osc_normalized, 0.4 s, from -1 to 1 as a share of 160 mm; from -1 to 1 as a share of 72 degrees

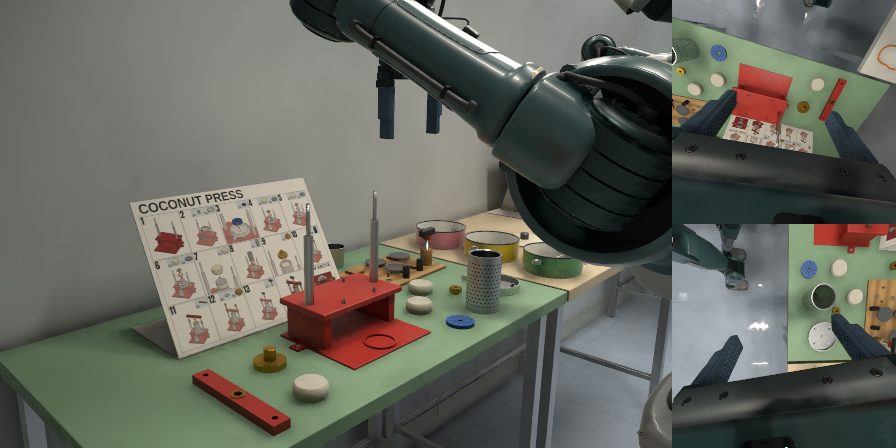R 336 -414 338, 9 34 -94, 97 17 15, 110. L 416 0 413, 0 0 -100, 0 100 0, 110. Base. Camera -123 757 485, 66 -71 -24, -74 -68 0

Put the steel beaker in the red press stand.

[0.135, 0.252, -0.153, 0.028, 0.085, -0.119, -1.00, 0.000, 0.000, 0.000, 0.000, 0.000, 0.000, -1.00, 0.000, 0.000, 0.000]
